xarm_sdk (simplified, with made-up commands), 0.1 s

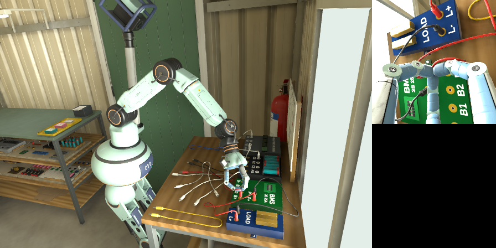R 614 -221 79, 32 -54 -78, -59 53 -61, 0, tips 0 -8 134, 9 2 133, -6 1 133. Base. Camera 714 -1019 711, -33 86 -39, 94 32 -9
arm.set_servo_cartesian([614.0, -220.9, 79.3, -141.9, -8.4, -138.4])
arm.set_gripper_position(0)
arm.move_thumb(0.0, -7.8, 133.6)
arm.move_index(9.1, 2.0, 132.5)
arm.move_middle(-5.6, 1.1, 132.7)
base.move(0.0, 0.0, 0.0)

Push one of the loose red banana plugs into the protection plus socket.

arm.set_servo_cartesian([614.2, -220.4, 73.1, -151.3, -6.4, -137.2])
arm.move_thumb(0.0, 4.0, 124.8)
arm.move_index(-5.9, -4.0, 121.6)
arm.move_middle(9.3, -5.0, 120.8)
base.move(-0.2, -0.1, 0.0)
